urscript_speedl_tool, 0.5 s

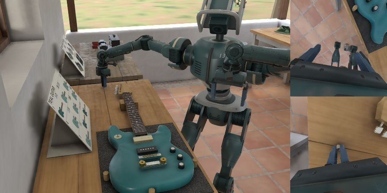R -286 720 1753, 0 100 -2, 63 -1 -78, 11. L 328 500 1041, 0 100 0, -84 0 55, 110. Base. Camera 745, -1 42 91, 100 2 0

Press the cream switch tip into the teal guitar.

speedl(in_tool([-0.050, 0.102, -0.168, 0.00, -0.01, -0.21]), a=5) # right
rq_move(254) # right
speedl(in_tool([0.000, 0.000, 0.000, 0.00, 0.00, 0.00]), a=5) # left
rq_move(0) # left
set_base([0.000, 0.000, 0.000])
